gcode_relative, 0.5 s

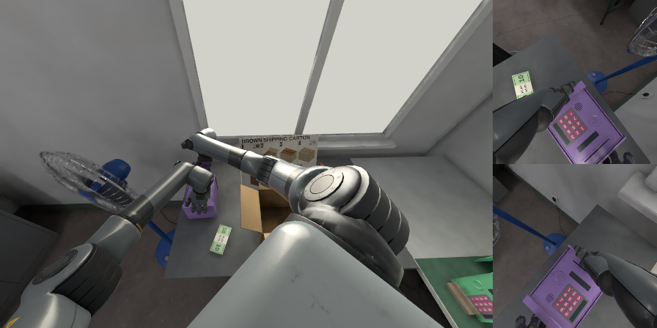R 593 -225 158, -52 60 -61, 58 -28 -77, 27, tips 58 103 74, 33 141 99, 6 153 101, -22 144 97. L 558 -194 157, 69 -41 -60, 36 -52 77, 27, tips 59 -103 74, 33 -141 99, 6 -152 101, -22 -144 97. Base. Head -45 48. Camera 106 -55 800, 47 -47 -74, -71 -71 0

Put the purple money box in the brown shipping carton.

T1 G91 G1 X-12.0 Y8.7 Z-0.6 A0.0 B0.0 C0.0 S26.1
T1 M100 (index) 0.8 -1.5 1.1
T1 M100 (ring) -0.6 -1.5 0.7
T2 G91 G1 X9.9 Y-10.2 Z-0.1 A0.0 B0.0 C0.0 S15.8
T2 M100 (index) 0.0 0.6 -0.2
T2 M100 (middle) 0.0 0.5 1.4
T2 M100 (ring) -0.5 0.6 0.9
